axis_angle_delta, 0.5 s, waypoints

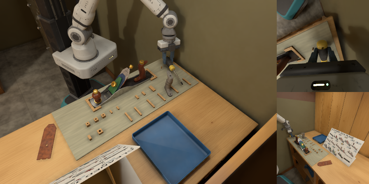R 570 155 863, 16 -12 -98, 59 81 0, 33. Camera 893 -594 1510, -38 54 -75, 81 58 1

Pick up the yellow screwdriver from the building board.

position: -9.3 -2.4 7.7; rotation: 0.33 0.87 0.38 19.5; gripper: 0.0
